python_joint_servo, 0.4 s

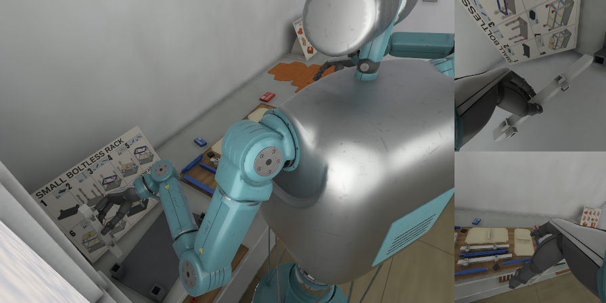R joints 57 91 -54 133 69 -50 67, 411 -301 354, 8 39 -92, 99 -15 2, 96, tips 15 -12 123, 21 106 124, 4 106 125. L joints -9 27 12 117 -46 -95 -10, 262 590 243, -57 78 -27, -82 -57 7, 15, tips 17 -27 127, 21 -58 124, 4 -56 123. Torso joints 406. Base. Camera -265 425 835, 70 -30 -65, -44 -89 -6
right.servo_j([0.989, 1.586, -0.939, 2.326, 1.196, -0.873, 1.171])
right.gripper.move(0.096)
right.move_thumb(0.015, -0.012, 0.123)
right.move_index(0.021, 0.106, 0.124)
right.move_middle(0.004, 0.106, 0.125)
left.servo_j([-0.159, 0.473, 0.202, 2.048, -0.803, -1.658, -0.169])
left.gripper.move(0.015)
left.move_thumb(0.017, -0.027, 0.127)
left.move_index(0.021, -0.058, 0.124)
left.move_middle(0.004, -0.056, 0.123)
torso.move(0.406)
base.move(0.000, 0.000, 0.000)

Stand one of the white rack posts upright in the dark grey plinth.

right.servo_j([0.989, 1.586, -0.939, 2.325, 1.197, -0.871, 1.170])
left.servo_j([-0.130, 0.473, 0.168, 1.858, -0.914, -1.613, -0.052])
left.gripper.move(0.000)
left.move_thumb(0.016, -0.037, 0.124)
left.move_index(0.020, -0.053, 0.122)
left.move_middle(0.005, -0.052, 0.122)
